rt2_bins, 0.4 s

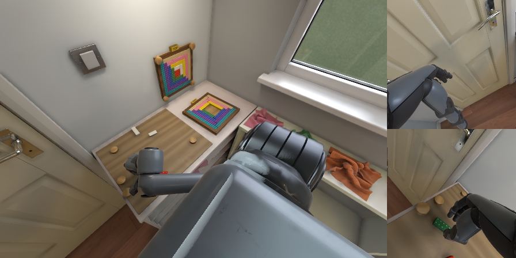R 421 -97 55, 0 -1 -100, 98 18 -1, 29, tips 16 24 124, 26 70 125, 6 70 124, -13 40 66. L 495 472 236, 0 0 -100, -100 0 0, 96, tips 17 13 122, 29 -106 123, 6 -107 125, -18 -107 121. Base. Head -50 51. Camera 99 -58 640, 40 -49 -78, -77 -64 0

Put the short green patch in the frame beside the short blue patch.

0 128 128 127 128 128 128 180 128 128 128 128 128 128 128 128 128 128 128 128 128 128 128 128 128 128 0 128 128 128 128 128 128 128 128 128 128 128 128 128 128 128 128 128
